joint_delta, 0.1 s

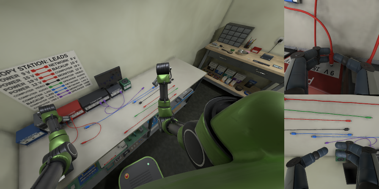R joints 17 24 118 -21 -102 -135, 584 -383 1106, 27 12 -96, -39 92 0, 16, tips 0 -17 130, 12 16 131, -12 16 131. L joints 18 35 61 -23 -89 -97, 662 412 881, 12 -26 -96, -16 95 -28, 5, tips 0 12 128, 12 -11 130, -12 -11 131. Torso joints 660. Base. Head -24 50. Camera 106 -31 1661, 58 -26 -77, -41 -91 0

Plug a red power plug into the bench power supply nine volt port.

R500500499500500500499t500500500i500500500m500501500 L500511480500508504495t500492495i500506497m500508496 B500500500
